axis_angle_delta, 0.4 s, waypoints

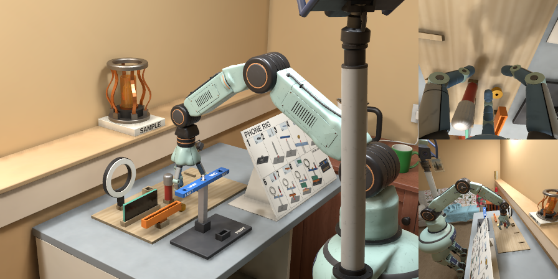R 602 -27 918, 0 0 -100, -92 38 0, 56, tips 0 -36 146, 31 18 146, -31 18 146. Base. Camera -494 1313 1719, 56 -75 -34, -80 -60 1

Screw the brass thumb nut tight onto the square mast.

position: -0.2 0.7 -2.9; rotation: 0.69 0.18 -0.70 0.6; gripper: 4.3; thumb: 0.0 0.7 0.0; index: -0.6 -0.3 0.0; middle: 0.6 -0.3 0.0
